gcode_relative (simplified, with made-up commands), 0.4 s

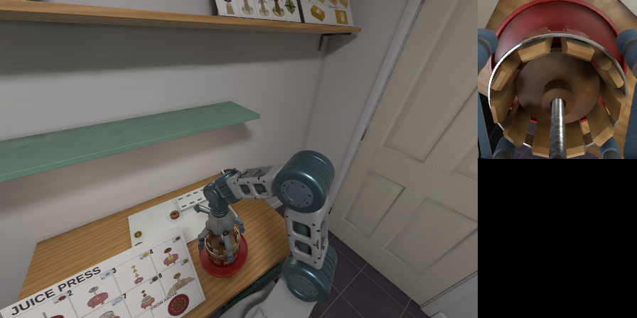R 383 -51 135, 0 0 -100, -16 -99 0, 155, tips 0 -87 157, 87 0 158, 0 87 158, -87 0 158. Base. Camera 14 114 781, 69 -46 -55, -55 -83 0

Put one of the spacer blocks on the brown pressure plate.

G91 G1 X6.3 Y2.7 Z32.6 A-0.4 B1.1 C-1.9 S154.2
M100 (index) 0.2 0.0 -0.6
